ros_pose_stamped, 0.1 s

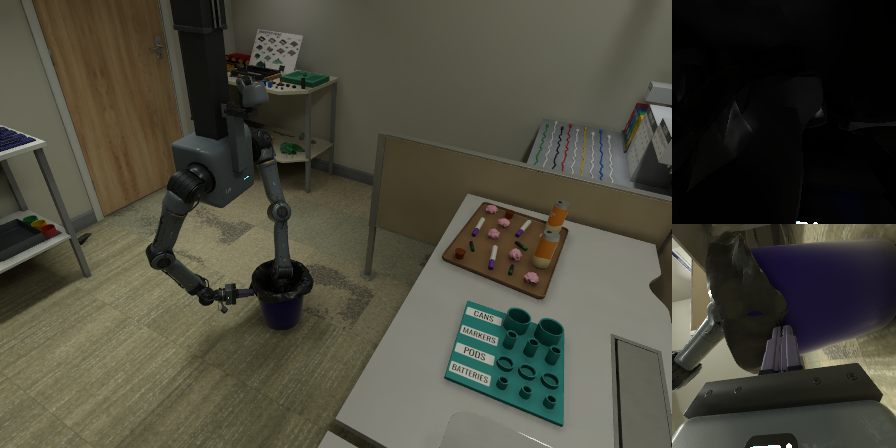R 141 -56 207, 77 63 -10, -8 -6 -100, 2. L 273 28 37, 7 5 -100, 82 57 9, 75. Base. Camera 1024 -1238 1581, -30 78 -56, 92 39 4
right_pose: {position: {x: 0.1413, y: -0.0561, z: 0.2072}, orientation: {x: -0.669, y: 0.319, z: -0.289, w: 0.606}}
right_gripper: {position: 0.0015}
left_pose: {position: {x: 0.2731, y: 0.0281, z: 0.0368}, orientation: {x: 0.461, y: 0.886, z: 0.039, w: 0.021}}
left_gripper: {position: 0.0750}
base: {forward: 0.0000, left: 0.0000, turn_left: 0.000}

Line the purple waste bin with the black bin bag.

right_pose: {position: {x: 0.1414, y: -0.0559, z: 0.2072}, orientation: {x: -0.668, y: 0.319, z: -0.289, w: 0.606}}
right_gripper: {position: 0.0004}
left_pose: {position: {x: 0.2714, y: 0.0275, z: 0.0478}, orientation: {x: 0.461, y: 0.886, z: 0.035, w: 0.018}}
left_gripper: {position: 0.0500}
base: {forward: 0.0000, left: 0.0001, turn_left: 0.000}
